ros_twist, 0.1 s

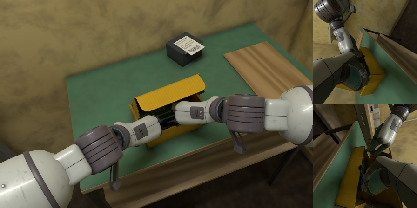R 664 9 86, 71 -14 -69, 22 97 4, 0, tips 21 49 153, 30 65 155, 6 66 154. L 630 174 90, 66 12 -74, -19 98 0, 0, tips 21 -54 152, 29 -65 154, 6 -61 152. Base. Camera 197 147 710, 64 -5 -77, -20 -97 -10

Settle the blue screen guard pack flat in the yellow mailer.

right_twist: {linear: {x: 0.111, y: 0.037, z: -0.092}, angular: {x: -0.03, y: -0.01, z: -0.01}}
right_gripper: {position: 0.000}
right_thumb: {thumb_x: 0.004, thumb_y: 0.021, thumb_z: -0.004}
right_index: {index_x: 0.000, index_y: -0.010, index_z: -0.005}
right_middle: {middle_x: 0.000, middle_y: -0.012, middle_z: -0.001}
left_twist: {linear: {x: 0.000, y: 0.000, z: 0.000}, angular: {x: 0.00, y: 0.00, z: 0.00}}
left_gripper: {position: 0.000}
left_thumb: {thumb_x: -0.009, thumb_y: 0.077, thumb_z: 0.033}
left_index: {index_x: 0.007, index_y: -0.049, index_z: 0.020}
left_middle: {middle_x: 0.001, middle_y: -0.022, middle_z: 0.011}
cmd_vel: {linear: {x: 0.000, y: 0.000}, angular: {z: 0.00}}
